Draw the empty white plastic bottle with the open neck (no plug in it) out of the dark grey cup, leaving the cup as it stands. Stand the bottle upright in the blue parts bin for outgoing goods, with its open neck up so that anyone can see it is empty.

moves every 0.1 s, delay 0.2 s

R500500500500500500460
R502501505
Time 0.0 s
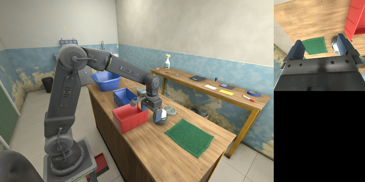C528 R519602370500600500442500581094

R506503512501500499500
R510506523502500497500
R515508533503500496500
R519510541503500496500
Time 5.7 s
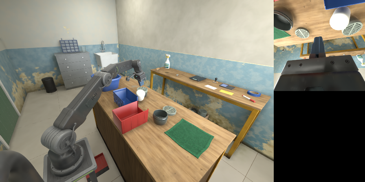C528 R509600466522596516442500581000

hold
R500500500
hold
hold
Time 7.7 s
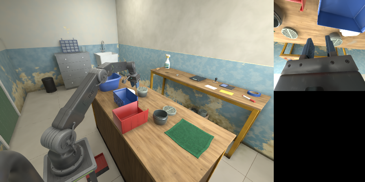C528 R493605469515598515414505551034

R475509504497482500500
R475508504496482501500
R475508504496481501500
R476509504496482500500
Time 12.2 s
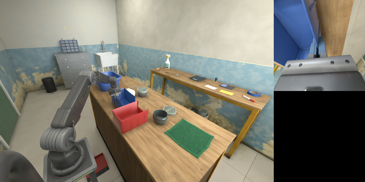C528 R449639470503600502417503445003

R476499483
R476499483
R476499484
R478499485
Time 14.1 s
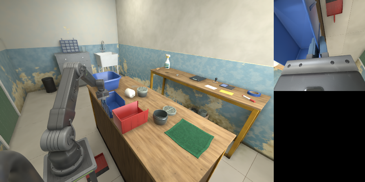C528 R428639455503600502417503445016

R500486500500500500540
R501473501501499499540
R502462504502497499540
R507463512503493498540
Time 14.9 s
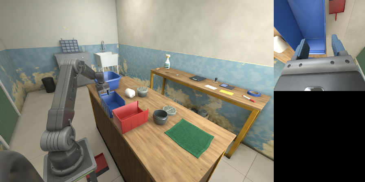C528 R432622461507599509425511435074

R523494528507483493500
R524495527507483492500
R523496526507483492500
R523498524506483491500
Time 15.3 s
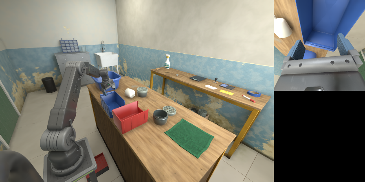C528 R441619472511597520442523421093

R523498523506484490500
R523499522505484490500
R524500522505484490500
R524500521505484490500
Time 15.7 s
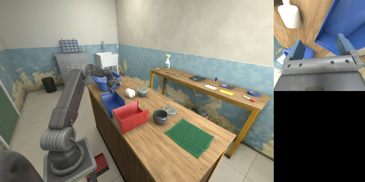C528 R450618483517593532467536413093

R523501519505485489500
R523502518504485488500
R523503518504485488500
R523504517503485488500
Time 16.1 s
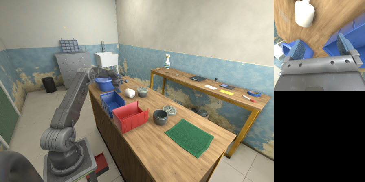C528 R461618493522587545498546411093

R522505516503485487500
R523506515503486487500
R523507514503486487500
R522508513503486486500
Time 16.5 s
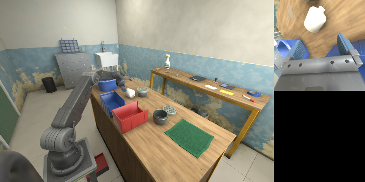C528 R470620499526581553522548415093

R522509511502486485500
R521510511502487485500
R521510510502488486500
R520511509501488486500
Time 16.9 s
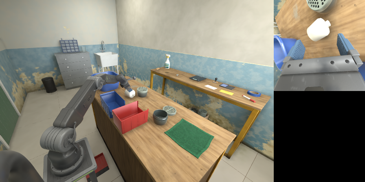C528 R479623505530573562549544425093

R520512508501488485500
R519513507501489485500
R516512505501490487500
R512510504501492491500
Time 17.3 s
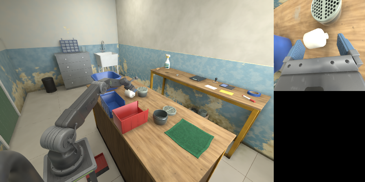C528 R489629509533564570572531438093

R508507503500495494500
R504503502500498496500
hold
R501501500
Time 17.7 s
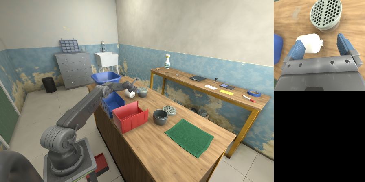C528 R493633511534559573581521446093

R500500500
hold
hold
R502505503501500500500
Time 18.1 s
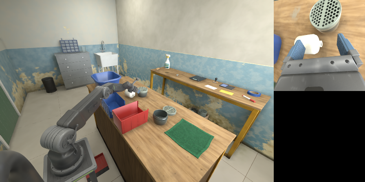C528 R494633511534559573581520446093

R503511506502500499500
R503514505502500499500
R502510503
R501506501
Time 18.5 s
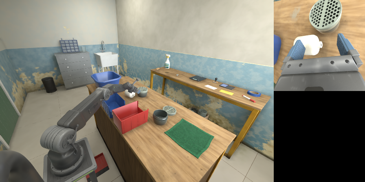C528 R494635512535558574581521446093

hold
hold
hold
hold
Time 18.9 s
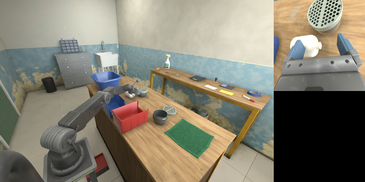C528 R495638513535557575582521446093

R500501500
R500502501
R501503501
R499503499499500500500
R497503496498499501500
R495504494496499501500
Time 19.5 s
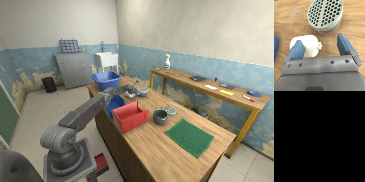C528 R495639513535557575582521446093

R495503494496500501500
R493505493496500501500
R493505493496499502500
R493505492496499502500
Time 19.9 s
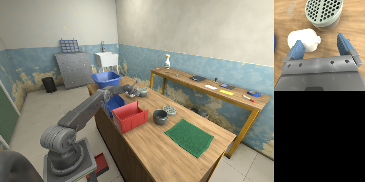C528 R493640510534561572582520446093

R493506491496499501500
R492506491496499501500
R492507491495499501500
R492506491495499501500
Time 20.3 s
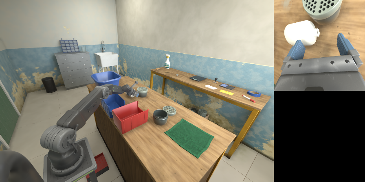C528 R490643506531566568582518446093

R492506490496499501500
R492504490496499501500
R492505490496500501500
R492505491497500501500
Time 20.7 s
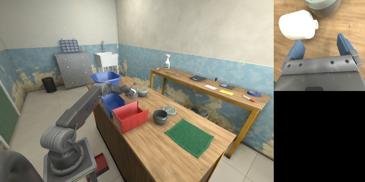C528 R486645502529571564583515446093

R493506491497499501500
R495505494
R497504497
R499503499499500500500
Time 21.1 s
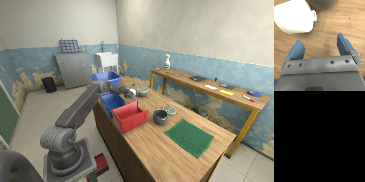C528 R484647499528573562583514446093

hold
hold
hold
R498494498
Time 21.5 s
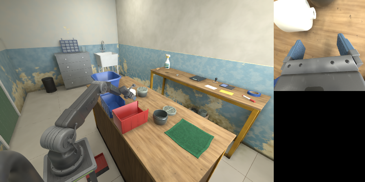C528 R483648499528574561583513446093

R497488496
R496483496500499500500
R496484495
R496486496
R497490497
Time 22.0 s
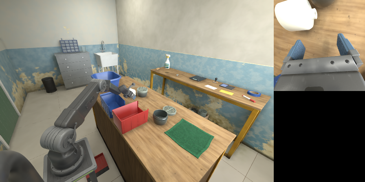C528 R482643497527574561583514446093

hold
hold
hold
hold
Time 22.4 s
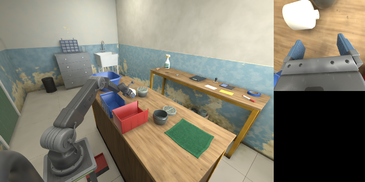C528 R481639496527574561583513447093

R507495504500500496500
R515490509500500492500
R521486512501501488500
R523484514502501486500
R523482516504501484500
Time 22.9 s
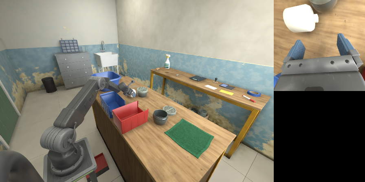C528 R484638498531572561584509446093

R523479517505500483500
R520479518506499482500
R517479519507498482500
R512483519508496482500
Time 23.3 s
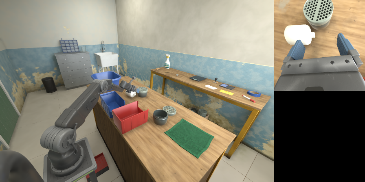C528 R494630504547560564584493445093

R507487518508494483500
R502494517507492485500
R499499515506491487500
R496505512504491488500
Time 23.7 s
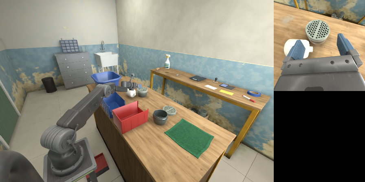C528 R499623512557540572582477448093

R494508509503491490500
R495510506501492492500
R496510504500493493500
R497507502
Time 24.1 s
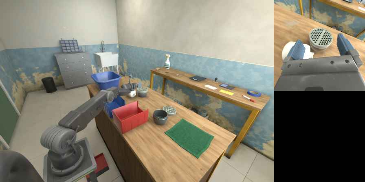C528 R497624517552525582584466457093

hold
hold
hold
R500502500
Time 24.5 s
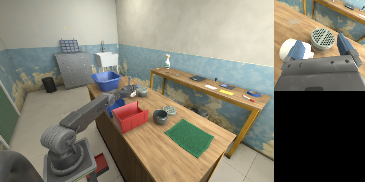C528 R496627518549522585584461462093

R500504500
R500505500
R500504500
R500503500
R500502500
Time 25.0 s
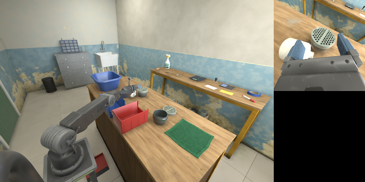C528 R496628518549522585584461462093

R500502500
R500502500
R500502500
R500502500
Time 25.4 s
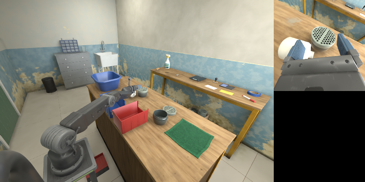C528 R496630518549522585584461462093

R500502500
R500502500
hold
hold
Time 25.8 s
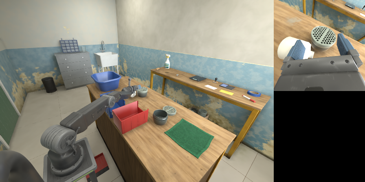C528 R496630518549521585584461462093

R499502500
R499503499499500500500
R496503497496499501500
R493504493493499502500
R487504487490499503500
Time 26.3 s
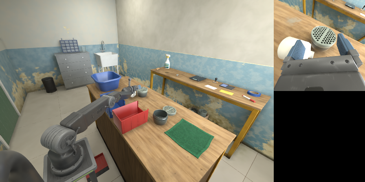C528 R496630518549521585584462461093

R483503483489499504500
R482501480489499504500
R482495480491498503500
R484487482494498502500
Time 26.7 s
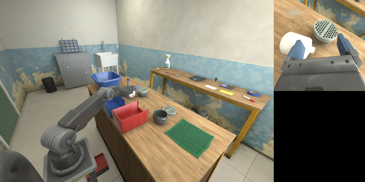C528 R492632513546534582586461468093

R487481485496499501500
R491480489
R495484493
R498491497
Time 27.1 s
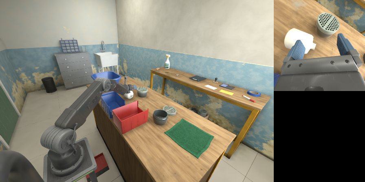C528 R484626505543544579588461474093

hold
hold
hold
hold
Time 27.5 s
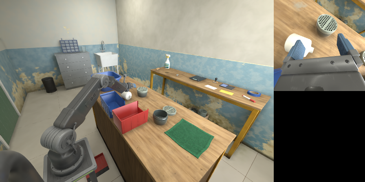C528 R484623504543544579588460474093

hold
hold
hold
hold
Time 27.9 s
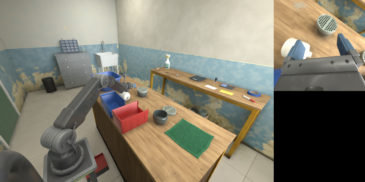C528 R484623504543544579588461474093

hold
hold
hold
hold
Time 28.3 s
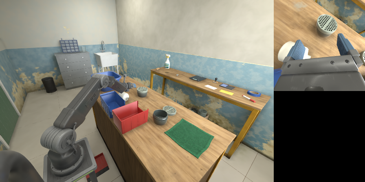C528 R484623504543544579588461474093

hold
hold
hold
hold
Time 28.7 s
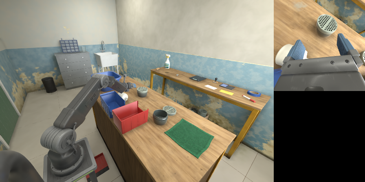C528 R484623504543544579588461474093

hold
hold
hold
hold
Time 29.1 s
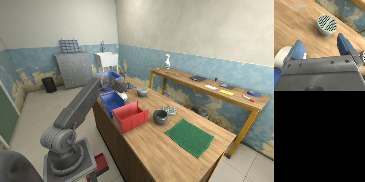C528 R484623504543544579588461474093

hold
hold
hold
R498496498503506505460
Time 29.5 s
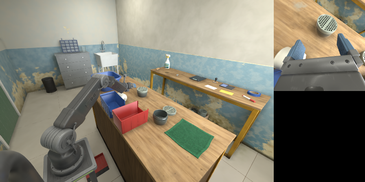C528 R484623504543544579588461474093

R497492496505512509460
R496490496506515511460
R498492495506517513500
R497493494507520514500
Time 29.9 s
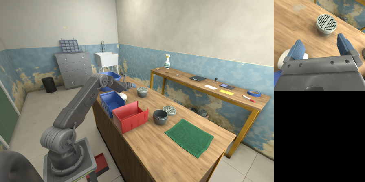C528 R483621503547544577588467465093

R497496493506521515460
R497499492506522516500
R498500492505523518500
R498502490505523521500
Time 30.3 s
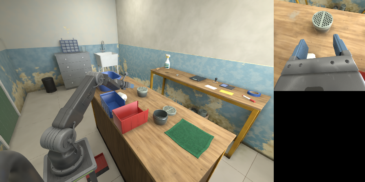C528 R482618501557548567579489440069

R498503488505523523500
R498503486505523525500
R497503486504522528500
R496503488505521531500
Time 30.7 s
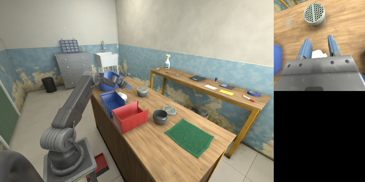C528 R481618496561561551555514417047

R495504490506519532500
R494505493506517533500
R493506495507515534500
R492511497507514534500
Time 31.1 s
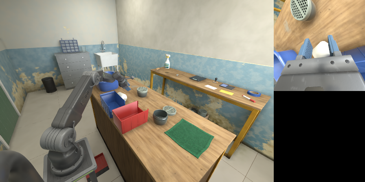C528 R479620491539583539511538408047

R492515498507513534500
R492519499507511533500
R493521499507510532500
R493522499506510530500
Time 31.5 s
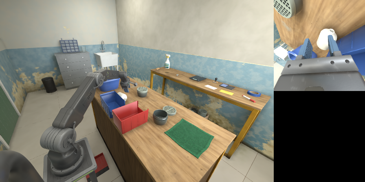C528 R476624490508590542477543413047

R494521500506510528500
R496521501505509524500
R498520501504507519500
R499520500502504511500
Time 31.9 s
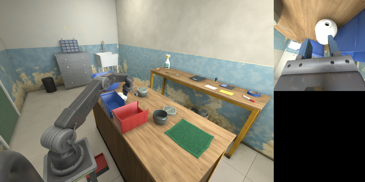C528 R474633489476583551448533422047

R499519500500501504500
R500516500499500501500
R500511500
R500505500499500500500
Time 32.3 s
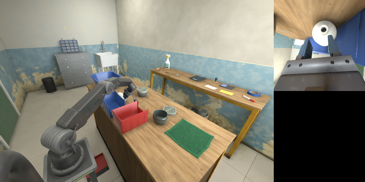C528 R473641490466576556437525426047

hold
hold
hold
R499507499
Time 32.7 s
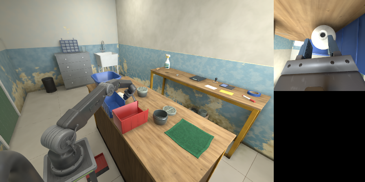C528 R473644490465576554437524426047

R497514498
R497520499
R497520501
R498516502
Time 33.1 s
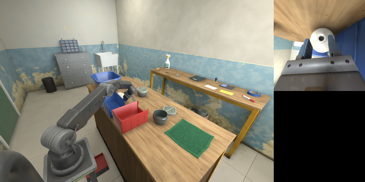C528 R472648489465576554437524426047

R499510502
R501505502
hold
R500500500
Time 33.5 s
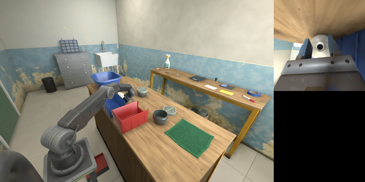C528 R472654490465576554437524426047

R500499500500500499460
R500500500500500499460
R500500500500500500460
hold
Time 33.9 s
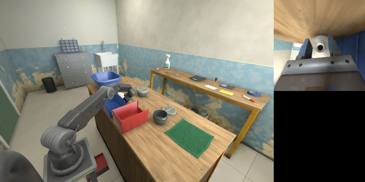C528 R472654490466577554437525426047

R500500500500500500462
hold
hold
hold
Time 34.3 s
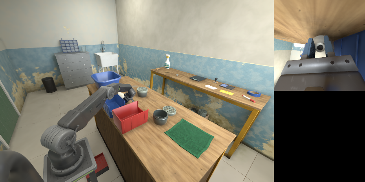C528 R472654490466577555437525426027

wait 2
R502493501
R504485503502500499500
R506474504503501499500
R505466503504501499500
R504459502504501499500
R502455501504501499500
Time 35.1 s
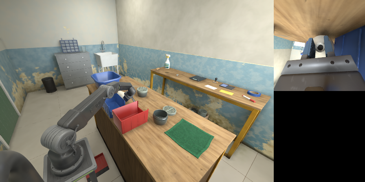C528 R473648491467576556437527427027

R501454501503503502500
R500454501502507505500
R499459500501511508500
R498464500499513511500
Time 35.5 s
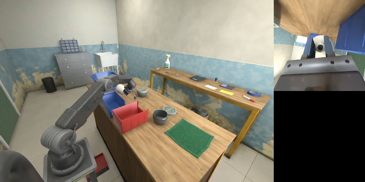C528 R474628492469572562434530431027

R497471498498514514500
R496474496497514515500
R494477494496515516500
R493480494495515517500
